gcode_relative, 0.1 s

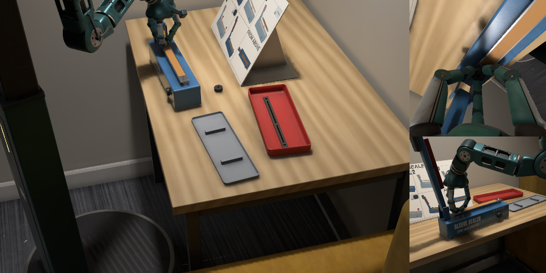R 417 149 109, 7 6 -100, -99 13 -6, 20, tips 0 -16 151, 16 9 152, -18 10 152. Base. Camera -358 -1425 1056, 39 69 -61, 85 -53 -5

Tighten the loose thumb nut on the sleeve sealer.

G91 G1 X0.0 Y0.0 Z0.0 A0.0 B0.0 C0.0 S21.2
M100 (thumb) 0.0 -6.6 6.8
M100 (index) 7.9 3.9 11.9
M100 (middle) -7.1 4.0 12.0
